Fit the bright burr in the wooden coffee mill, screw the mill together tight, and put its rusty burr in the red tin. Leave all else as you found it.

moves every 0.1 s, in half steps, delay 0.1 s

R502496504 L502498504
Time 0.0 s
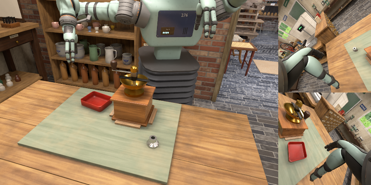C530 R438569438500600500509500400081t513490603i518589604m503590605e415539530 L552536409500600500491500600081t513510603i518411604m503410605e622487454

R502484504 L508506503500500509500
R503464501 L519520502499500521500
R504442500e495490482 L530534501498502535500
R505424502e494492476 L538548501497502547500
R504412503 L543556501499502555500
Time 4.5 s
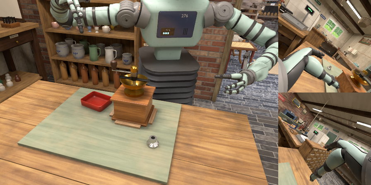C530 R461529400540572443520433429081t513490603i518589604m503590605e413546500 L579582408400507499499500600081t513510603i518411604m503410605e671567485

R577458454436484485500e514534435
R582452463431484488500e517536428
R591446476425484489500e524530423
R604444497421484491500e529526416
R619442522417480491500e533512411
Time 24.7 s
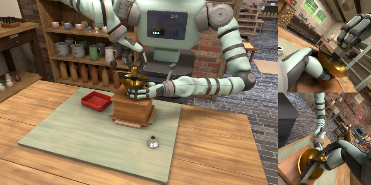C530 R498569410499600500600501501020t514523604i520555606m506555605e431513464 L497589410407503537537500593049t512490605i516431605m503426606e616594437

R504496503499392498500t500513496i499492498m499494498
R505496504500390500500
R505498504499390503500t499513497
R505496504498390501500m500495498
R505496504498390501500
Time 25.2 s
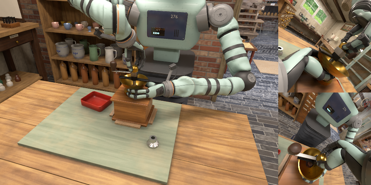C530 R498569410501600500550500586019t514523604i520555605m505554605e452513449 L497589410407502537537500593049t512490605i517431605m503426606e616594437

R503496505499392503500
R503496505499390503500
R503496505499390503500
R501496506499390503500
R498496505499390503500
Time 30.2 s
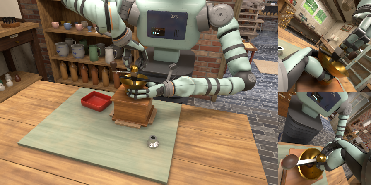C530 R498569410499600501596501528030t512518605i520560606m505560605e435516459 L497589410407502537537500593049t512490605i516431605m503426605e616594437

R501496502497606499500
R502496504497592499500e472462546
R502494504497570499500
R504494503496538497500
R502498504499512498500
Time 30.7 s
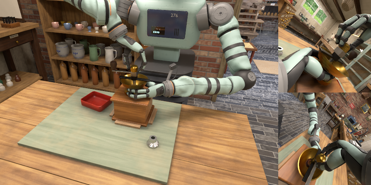C530 R498569410500600500590500456030t512518605i520560606m505560605e428508470 L497589410407502537537500593049t512490605i516431605m503425605e616593437

R501498502500502500500
hold
hold
R502496504500496500500t500504500i500496500m501498500
R502496504500494500500t500506500i500494500m501495500
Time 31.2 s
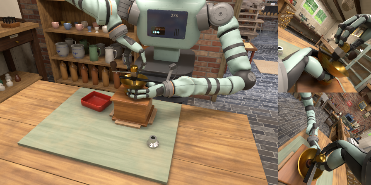C530 R498569410500600500590500456028t512519605i520560606m505560605e428508470 L497589410407502537537500593049t512490605i516431605m503426605e616593437

R502498504500492500500t500506500i500494500m500495500
R501498502498486501500t501500500i500495500m500495500
R503496501498464501500t501503499i500498499m499500500
R504498503501440502500t500508498i499497499m500499499
R502498504501418502500t500512497i499495498m500497498
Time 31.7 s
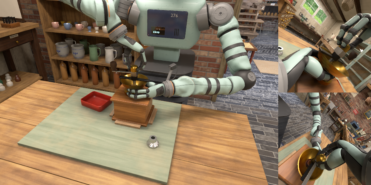C530 R498569410499600500599501483021t513521605i520555605m505555605e429512466 L497589410407502537537500593049t512490605i516431605m503426605e616593437

R503498501500400500500t500513497
R505498502500392500500i499494499m500496499
R506496504500390500500t499513496i499493498
R505496504501390502500
R505496504501390502500
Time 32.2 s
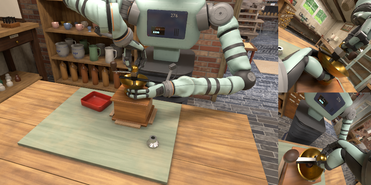C530 R498569410500600500567500574019t514523604i520554605m505554605e447515452 L497589410407502537537500593049t512490605i516431605m503426605e616593437

R505496504501390502500
R505496504499390503500
R503496505499390503500
R503496505499390503500
R503496505499390503500
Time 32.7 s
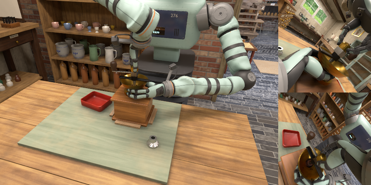C530 R499569411501600500470500596019t514523604i520555605m505554605e469505446 L497589410407502537537500593049t512490605i516431605m503426605e616593437

R501496506498390501500t497512497m500496498
R498496505498390501500
R498496505499390503500
R498496505499390503500
R497496504498390501500
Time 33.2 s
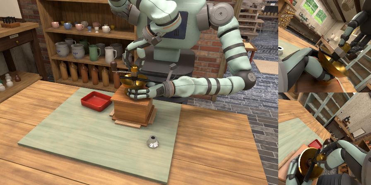C530 R498569411500600501403500523019t513523604i521555605m505554604e473494451 L497589410407502537537500593049t512490605i516431605m503426605e616593437

R497496504498390501500
R497496504500390500500
R496496502500390500500
R496496502499390498500
R498496501499390498500e405508539
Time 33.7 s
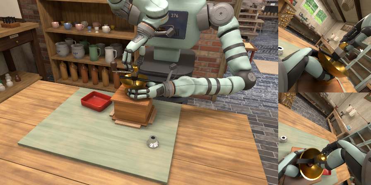C530 R498569411500600501431500428019t512523604i520554605m505555604e459487460 L497589410407502537537500593049t512490605i516431605m503426605e616593437

R498496501499390498500
R498496501499388498500
R498496501499392498500
R498496501499408498500
R500496500497428499500
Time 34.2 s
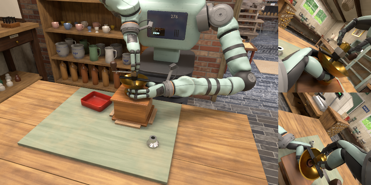C530 R498569410499600501522501402019t511523604i520554605m505555604e436494470 L497589410407502537537500593049t512490605i516431605m503426605e616594437

R500494500497458499500
Rt501512496
hold
hold
R501496502499506498500t500507499i499497499m500498499
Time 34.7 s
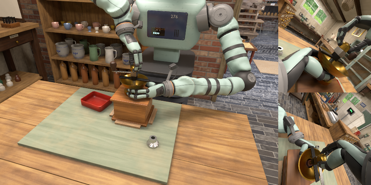C530 R498569410499600500540500408019t512523604i520554605m505554604e434495472 L497589410407502537537500593049t512490605i516431605m503426605e616594437

R501496502499516498500t500500501i500500501m500501500
R502496504500536500500t500499500i500501500e521486489
R502496504500560500500t500499500i500502500m500502500
R502498504500584500500t500498499i500502499m500502500
R502496504500600500500t500498500i500503500m500503500
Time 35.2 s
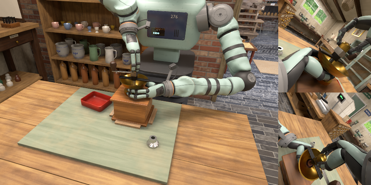C530 R498569410500600500505500400023t511520605i521556605m506557605e438493470 L497589410407502537537500593049t512490605i516431605m503426605e616594437

R502496504498608501500t500498500
R502496504499610503500t501498500i500502500
R502496504501610502500t501499500i500502500
R503498505500610500500m500501500
R503498505498610501500
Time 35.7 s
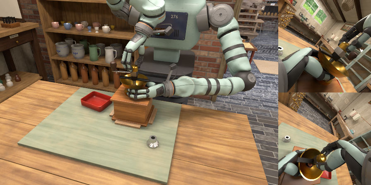C530 R498569411500600500412500453029t512518604i521560605m506559605e464489457 L497589410407502537537500593049t512490605i516431605m503426605e616594437

R502498504501608502500m500501501 L501496502
R502498504500608500500
R502498504500608500500
R502498504500608500500
R502496504500608500500
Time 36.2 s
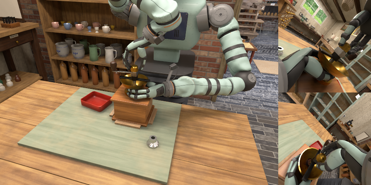C530 R499569411500600500416500554030t512518604i521560605m506560606e475497449 L497589410407502537537500593049t512490605i516431605m503426605e616594437

R499498503500608500500i499500500
R499498503500608500500
R499498503500606500500
R496498502498606501500
R496498502498608501500
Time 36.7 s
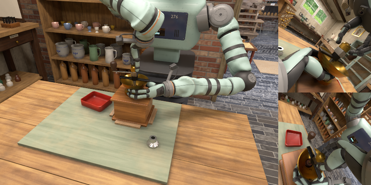C530 R499569410499600500503500600030t512518604i520560605m506560606e464508447 L497589410407502537537500593049t512490605i516431605m503426605e616594437

R499498503499610498500
R499498503499610498500
R499498503499608498500
R499496503497608499500
R499496503497610499500
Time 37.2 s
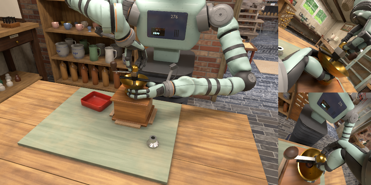C530 R499569410499600500588501548030t512518604i520560605m506560606e439516456 L497589410407502537537500593049t512490605i516431605m503426605e616594437

R499496503497610499500
R499496503497606499500
R501496502497590499500
R504494503496570497500
R504496503498540496500
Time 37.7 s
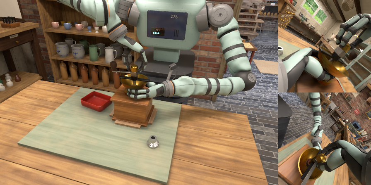C530 R498569410499600500594501466030t512518604i520560605m506560606e428512467 L497589410407502537537500593049t512490605i516431605m503426605e616594437

hold
hold
hold
R502496504499498503500t501503500i500497500m500496500
R502496504499494503500t501505500i500495500m500494500
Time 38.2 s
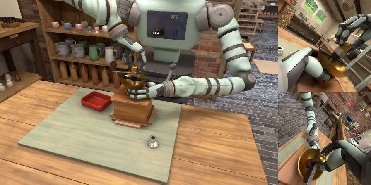C530 R498569410500600500590500456028t512519604i520559605m506560606e427509470 L497589410407502537537500593049t512490605i516431605m503426605e616594437

R501498502500490500500m500494500
R501498502500486500500t500499500i500495500m500495500
R501498502500466500500t500502499i500499499m500499499
R502498504500440500500t500508498i500498499m500497498
R502498504501416502500t501513497i499496498m499495497
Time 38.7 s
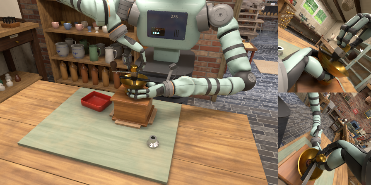C530 R498569410500600500599500483021t513521604i520555605m506554605e429514466 L497589410407502537537500593049t512490605i516431605m503426605e616594437

R504498503501400502500t501513497i499494499
R504496503500392500500m500495498
R504496503500390500500t500511497
R505496504500390500500t499511497i500493498
R503496505501390502500
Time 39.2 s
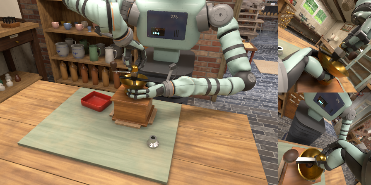C530 R499569410500600500567500574019t514522604i520555605m505553604e446516451 L497589410407502537537500593049t512490605i516431605m503426605e616594437

R503496505499390503500
R503496505499390503500
R503496505499390503500
R500496504498390501500
R500496504499390503500
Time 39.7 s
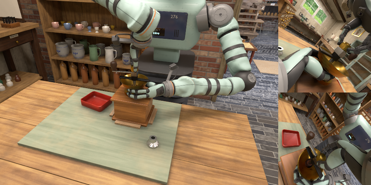C530 R499569411501600500471500596019t514523604i521555605m505553604e469506446 L497589410407502537537500593049t512490605i516431605m503426605e616594437

R500496504499390503500
R497496504499390503500
R497496504498388501500
R497496504498388501500
R496496502498390501500t497511497i498493498m500496499
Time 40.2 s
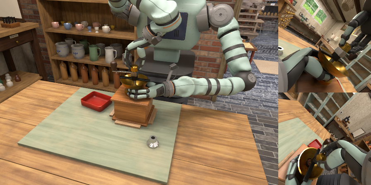C530 R498569411500600501403500523019t514523604i521555605m505553604e473494451 L497589410407502537537500593049t512490605i516431605m503426605e616594437

R498496501498390501500
R498496501500390500500
R498496501500390500500
R498496501499390498500
R498496501499390498500
